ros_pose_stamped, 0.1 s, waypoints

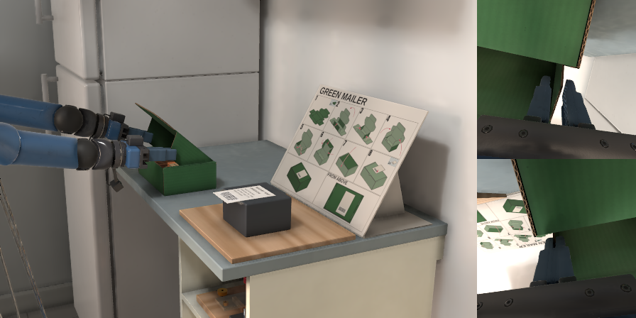R 508 -87 947, 99 -2 -10, 2 100 2, 2. L 504 113 950, 95 1 -30, -2 100 -3, 20. Base. Camera 22 -1518 1350, 41 87 -27, 90 -43 0
right_pose: {position: {x: 0.5077, y: -0.0866, z: 0.9466}, orientation: {x: 0.016, y: 0.743, z: 0.003, w: 0.669}}
right_gripper: {position: 0.0019}
left_pose: {position: {x: 0.5042, y: 0.1128, z: 0.9498}, orientation: {x: -0.019, y: 0.808, z: -0.007, w: 0.589}}
left_gripper: {position: 0.0200}
base: {forward: 0.0000, left: 0.0000, turn_left: 0.000}

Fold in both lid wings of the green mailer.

right_pose: {position: {x: 0.5070, y: -0.0866, z: 0.9467}, orientation: {x: 0.017, y: 0.745, z: 0.001, w: 0.667}}
right_gripper: {position: 0.0000}
left_pose: {position: {x: 0.4954, y: 0.1149, z: 0.9579}, orientation: {x: -0.020, y: 0.808, z: -0.004, w: 0.589}}
base: {forward: -0.0001, left: 0.0000, turn_left: 0.000}
